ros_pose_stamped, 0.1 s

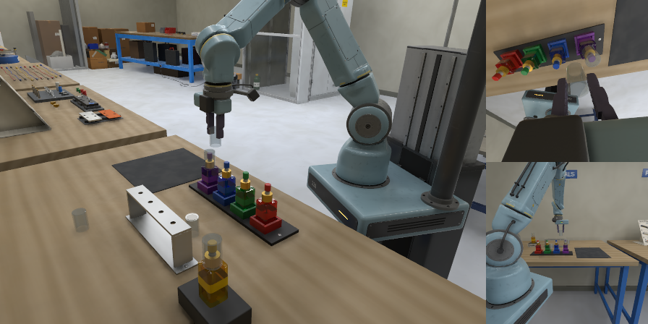R 500 39 185, 0 -1 -100, 42 -91 1, 28. Base. Camera 637 818 448, -23 -89 -40, -97 24 2
pose: {position: {x: 0.5001, y: 0.0392, z: 0.1852}, orientation: {x: 0.976, y: 0.217, z: 0.000, w: 0.005}}
gripper: {position: 0.0280}
base: {forward: 0.0000, left: 0.0000, turn_left: 0.000}

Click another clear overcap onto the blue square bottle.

pose: {position: {x: 0.4822, y: 0.0651, z: 0.1753}, orientation: {x: 0.976, y: 0.217, z: -0.002, w: 0.003}}
gripper: {position: 0.0184}
base: {forward: 0.0000, left: 0.0001, turn_left: 0.000}
